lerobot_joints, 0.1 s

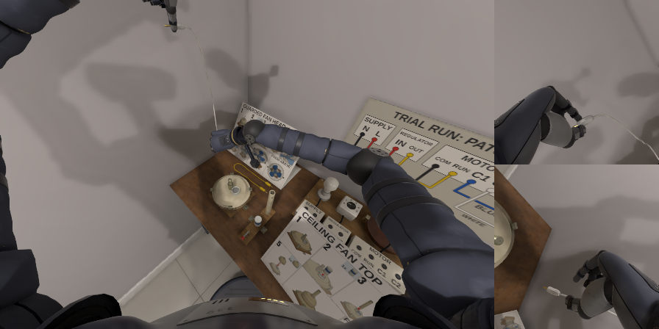R joints 71 15 -83 80 69 -34 -60, 628 109 263, 72 18 -67, -31 95 -7, 14, tips 15 26 124, 15 67 125, 6 44 74, -10 40 66, -22 39 59. L joints 117 29 -83 84 53 -95 66, 656 185 650, 36 17 -92, -85 -33 -40, 0, tips 15 -37 124, 16 -58 127, 7 -45 63, -10 -43 55, -22 -42 51. Torso joints 827. Base. Head 0 50. Camera 127 0 735, 64 0 -77, 0 -100 0
{"right_j1.pos": 71.4, "right_j2.pos": 15.2, "right_j3.pos": -83.2, "right_j4.pos": 80.2, "right_j5.pos": 68.6, "right_j6.pos": -34.2, "right_j7.pos": -60.4, "right_grip.pos": 15, "right_thumb_x.pos": 14.9, "right_thumb_y.pos": 25.9, "right_thumb_z.pos": 124.0, "right_index_x.pos": 15.4, "right_index_y.pos": 66.9, "right_index_z.pos": 125.5, "right_middle_x.pos": 6.2, "right_middle_y.pos": 43.8, "right_middle_z.pos": 74.4, "right_ring_x.pos": -10.1, "right_ring_y.pos": 40.1, "right_ring_z.pos": 65.9, "right_little_x.pos": -21.7, "right_little_y.pos": 39.1, "right_little_z.pos": 59.4, "left_j1.pos": 117.4, "left_j2.pos": 29.3, "left_j3.pos": -83.3, "left_j4.pos": 83.7, "left_j5.pos": 52.9, "left_j6.pos": -94.7, "left_j7.pos": 66.1, "left_grip.pos": 0, "left_thumb_x.pos": 15.3, "left_thumb_y.pos": -36.7, "left_thumb_z.pos": 124.0, "left_index_x.pos": 15.6, "left_index_y.pos": -58.5, "left_index_z.pos": 126.5, "left_middle_x.pos": 6.8, "left_middle_y.pos": -45.3, "left_middle_z.pos": 62.7, "left_ring_x.pos": -9.9, "left_ring_y.pos": -42.8, "left_ring_z.pos": 55.5, "left_little_x.pos": -22.2, "left_little_y.pos": -41.8, "left_little_z.pos": 50.5, "t1.pos": 827.4, "forward.pos": 0.0, "left.pos": 0.0, "turn_left.pos": 0.0, "pan.pos": 0.1, "tilt.pos": 49.9}

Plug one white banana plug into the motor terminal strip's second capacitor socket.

{"right_j1.pos": 68.8, "right_j2.pos": 10.7, "right_j3.pos": -82.6, "right_j4.pos": 79.7, "right_j5.pos": 48.2, "right_j6.pos": -38.1, "right_j7.pos": -38.9, "right_grip.pos": 15, "right_thumb_x.pos": 14.8, "right_thumb_y.pos": 26.0, "right_thumb_z.pos": 124.0, "right_index_x.pos": 14.4, "right_index_y.pos": 67.2, "right_index_z.pos": 124.9, "right_middle_x.pos": 6.1, "right_middle_y.pos": 43.2, "right_middle_z.pos": 74.2, "right_ring_x.pos": -10.1, "right_ring_y.pos": 40.1, "right_ring_z.pos": 65.9, "right_little_x.pos": -21.5, "right_little_y.pos": 39.1, "right_little_z.pos": 59.5, "left_j1.pos": 117.4, "left_j2.pos": 29.4, "left_j3.pos": -83.3, "left_j4.pos": 83.7, "left_j5.pos": 52.9, "left_j6.pos": -94.7, "left_j7.pos": 66.1, "left_grip.pos": 0, "left_thumb_x.pos": 18.0, "left_thumb_y.pos": -54.0, "left_thumb_z.pos": 117.9, "left_index_x.pos": 18.7, "left_index_y.pos": -40.6, "left_index_z.pos": 120.2, "left_middle_x.pos": 6.7, "left_middle_y.pos": -45.4, "left_middle_z.pos": 62.7, "left_ring_x.pos": -10.0, "left_ring_y.pos": -43.0, "left_ring_z.pos": 55.3, "left_little_x.pos": -21.9, "left_little_y.pos": -41.8, "left_little_z.pos": 50.5, "t1.pos": 827.4, "forward.pos": 0.1, "left.pos": 0.0, "turn_left.pos": 0.0, "pan.pos": 0.1, "tilt.pos": 49.8}
